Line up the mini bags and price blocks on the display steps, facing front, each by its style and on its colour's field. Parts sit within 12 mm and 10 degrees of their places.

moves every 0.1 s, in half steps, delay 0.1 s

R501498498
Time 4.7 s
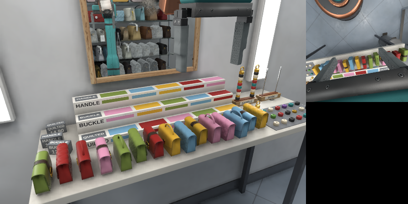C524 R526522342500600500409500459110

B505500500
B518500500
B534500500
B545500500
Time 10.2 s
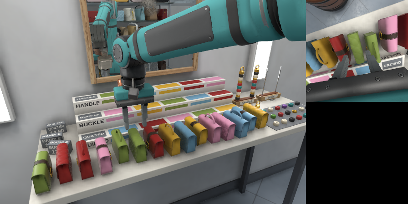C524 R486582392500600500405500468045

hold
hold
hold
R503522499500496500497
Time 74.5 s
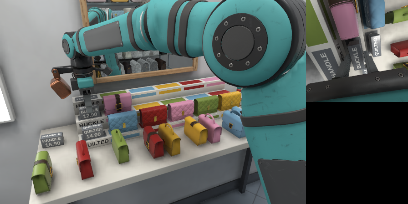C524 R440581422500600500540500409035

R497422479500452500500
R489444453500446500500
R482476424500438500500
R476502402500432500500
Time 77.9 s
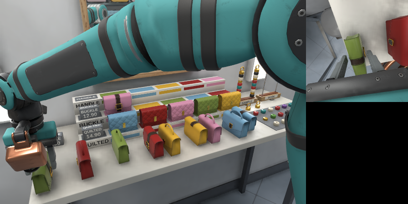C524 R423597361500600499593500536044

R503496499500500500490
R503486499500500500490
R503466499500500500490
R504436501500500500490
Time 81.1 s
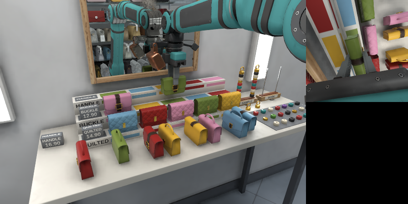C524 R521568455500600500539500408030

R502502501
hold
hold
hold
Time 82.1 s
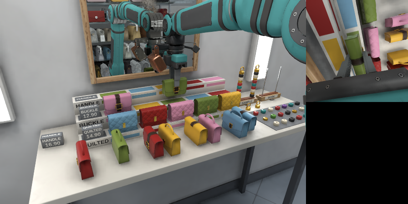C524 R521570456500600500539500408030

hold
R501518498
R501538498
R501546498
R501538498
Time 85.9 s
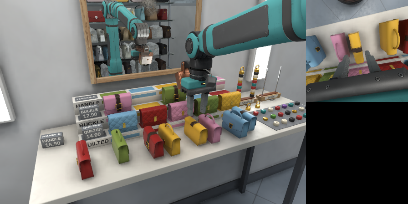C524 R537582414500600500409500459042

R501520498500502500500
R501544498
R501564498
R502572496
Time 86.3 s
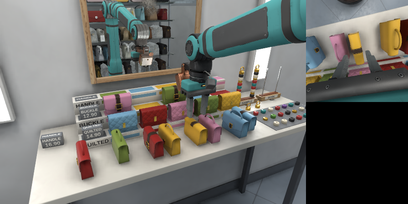C524 R537585414500600500409500460045

R501562498501500498500
R502548496
R501528498
R501514498500500500500
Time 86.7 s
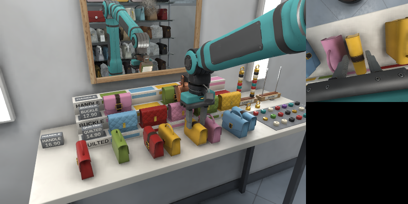C524 R537595414500600500408500460045

hold
hold
hold
R501498498500500500460
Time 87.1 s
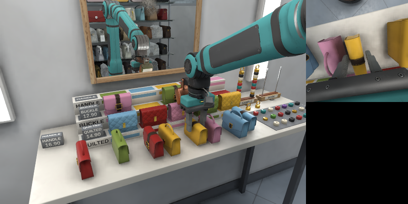C524 R537598414500600500408500460045

R501498498500500500460
R501498498500500500466
hold
R501494498
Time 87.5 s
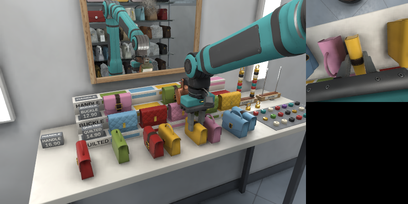C524 R538598414500600500408500460030

R499476497500504500500
R498454499500510500500
R496422500500524500500
R492398503500538500500
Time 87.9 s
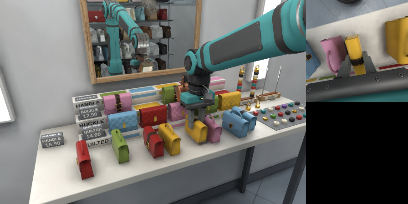C524 R537594414500600500407500463030

R486376510500552500500
R479366514500564500500
R466366523500570500500
R453370532500572500500
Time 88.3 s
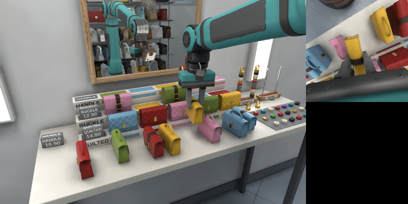C524 R535575416500600500400500491030

R436382542500574500500
R423394551500574500500
R407416562500574500500
R396436568500574500500
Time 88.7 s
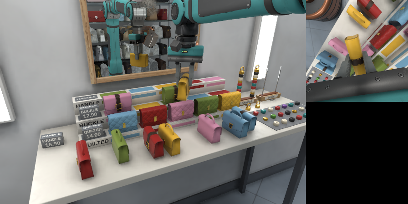C524 R525556423500600500405500532030

R387462574500574500500
R386484577500574500500
R390514572501572502500
R401542565501570502500
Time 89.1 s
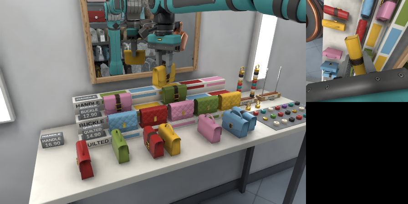C524 R507550435501600500426501567030

R421572551501564501500
R445590535500558500500
R468590522500542500500
R485576510500528500500
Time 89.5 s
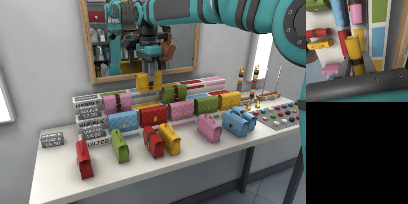C524 R495562443500600500454501589030

R494548504
hold
hold
hold
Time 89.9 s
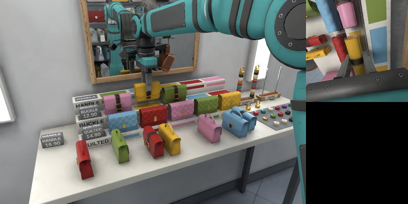C524 R493570444500600500461500592030

hold
hold
hold
R503496499
R504496500
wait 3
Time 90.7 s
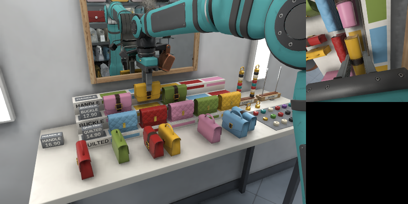C524 R493570444500600500461500592030

R501498498
hold
R501508498
R499528497502502501500
R499542497
R499542497
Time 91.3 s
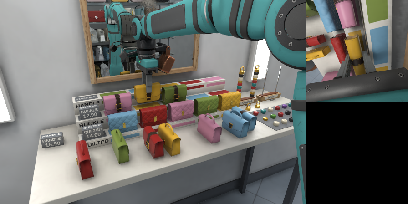C524 R493572444500600500462500592030

R501530498
R501516498
hold
hold
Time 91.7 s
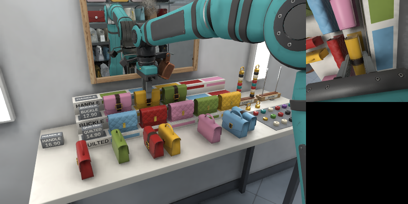C524 R493578444500600500462500593030

R501500498500500500512
hold
hold
hold
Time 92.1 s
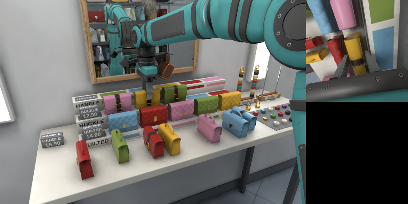C524 R493578444500600500462500593042

R503492499
R501474498502496501500
R501450498502488501500
R502426496502470501500
R501416492500452500500
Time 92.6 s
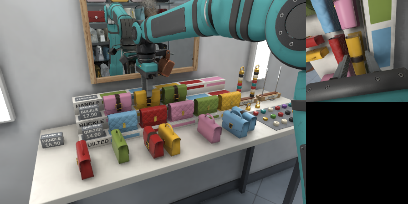C524 R493573444500600501459499591042

R504428473500440500500
R508452449500434500500
R510480426500430500500
R512502414500426500500
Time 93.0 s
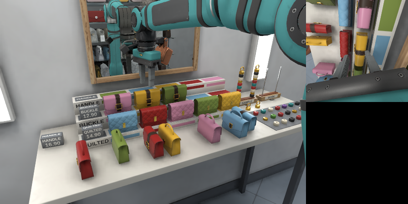C524 R494563438499600501428499570042

R512520407500424500500
R512530406500424500500
R514536406500422500500
R513540407500422500500
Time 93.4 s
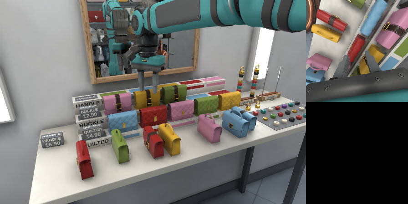C524 R495567425499600501408499539042

R512542409500422500500
R512544411500424500500
R513546412500424500500
R512546412500426500500
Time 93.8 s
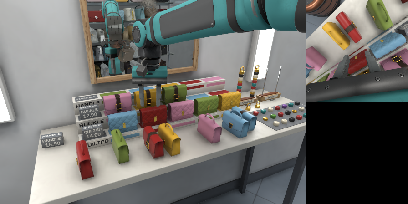C524 R497574411500600501400500497042

R511544419500440500500
R511538431500456500500
R507526454
R505512474500488500500
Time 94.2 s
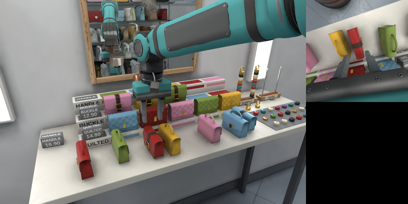C524 R499581398500600501406500465042

hold
hold
hold
hold
R502520501498500499500
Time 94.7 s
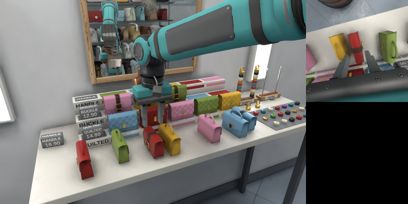C524 R499582396500600501408500462042

R502544501498498499500
R502566501
R503572499
R503564497
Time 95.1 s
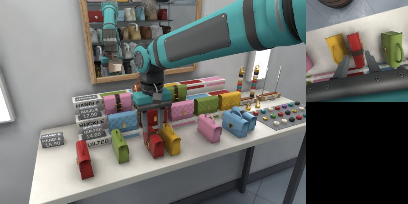C524 R499589397500600500408500461042

R501548498
R501530498
hold
hold
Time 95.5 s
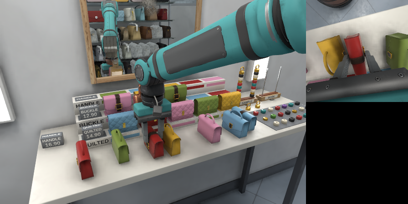C524 R499597397500600500408500461042

hold
hold
R501498498500500500460
R501498498500500500460
R503498499500500500466
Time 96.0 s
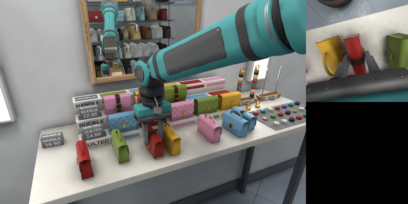C524 R499598397500600500408500461034

hold
R503494499
R501474498
R501448498
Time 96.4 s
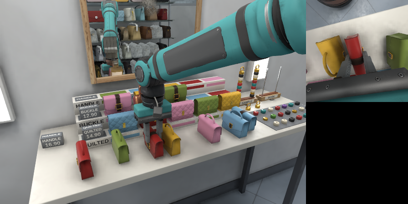C524 R499597397500600500408500461030

R504412502
R508382508500498500500
R520362519500488500500
R535356535500476500500
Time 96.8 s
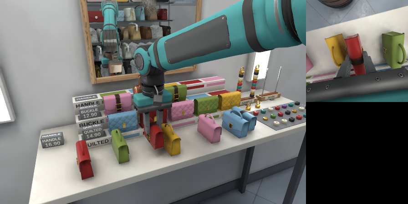C524 R500586397500600500408500461030

R557370554500458500500
R577392575500442500500
R596430595500430500500
R608462607500424500500
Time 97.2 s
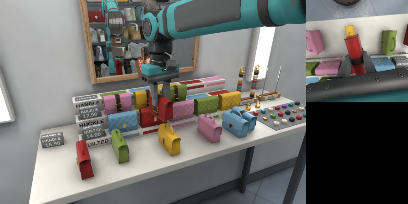C524 R507565404500600500417500444030

R614490613500420500500
R617506615500420500500
R617512617502420499500
R617516616502420499500
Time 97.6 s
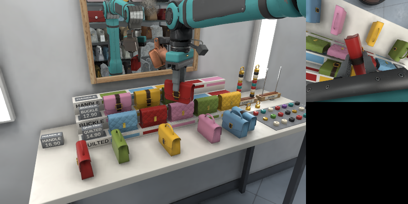C524 R524562422499600499448499414030

R616516618502420499500
R616518620502420499500
R613518619502420500500
R614518619502422500500
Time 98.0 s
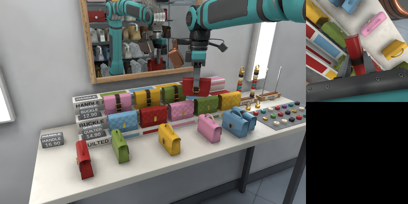C524 R542564441499600499490499400030

R612518619502430500500
R612518619500442498500
R607518614500462498500
R601516607501478498500
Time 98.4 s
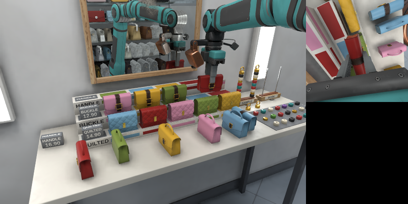C524 R563568463499600499533500406030

R584512589
R565508569
R541502541
R520500519
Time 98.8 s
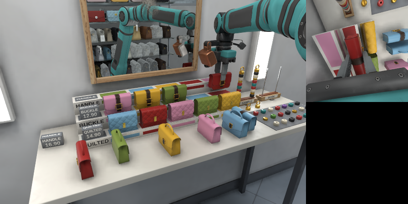C524 R575570477499600499539499408030

hold
R500498500
hold
hold
hold
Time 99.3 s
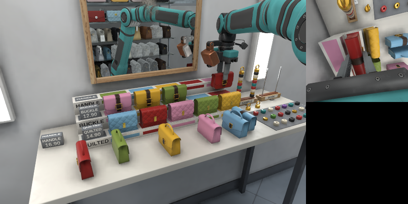C524 R578571479500600500539500408030

hold
R497496497
R495496496
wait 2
R499496497
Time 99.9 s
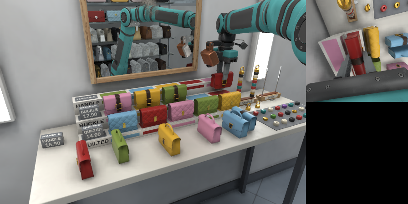C524 R577570479500600500539500408030

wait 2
R499514497
R502532496
R502540496500502500500
R502536496
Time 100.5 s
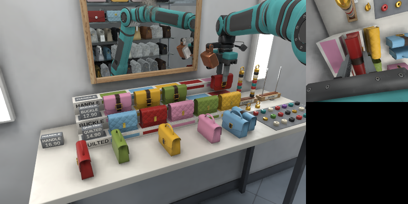C524 R578574479500600500539500408030

R499520497
hold
hold
hold
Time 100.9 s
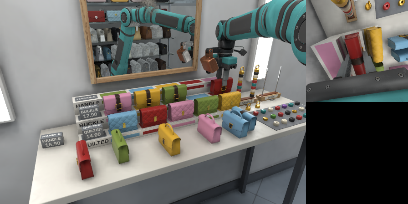C524 R578577479500600500538500407030

R499498497502500501512
hold
hold
R499498497
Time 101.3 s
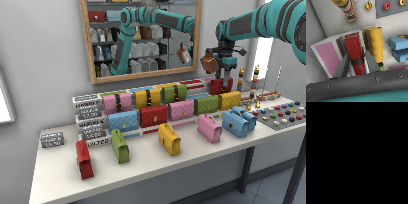C524 R578578479500600500538500407042

R499486497500502500500
R499462497498508499500
R501436498498522499500
R501416496500542500500
R503416486500558500500
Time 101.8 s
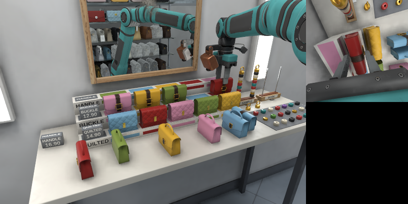C524 R578573479500600500534500406042

R506432464500566500500
R512460443500570500500
R516490425500572500500
R519512414500576500500
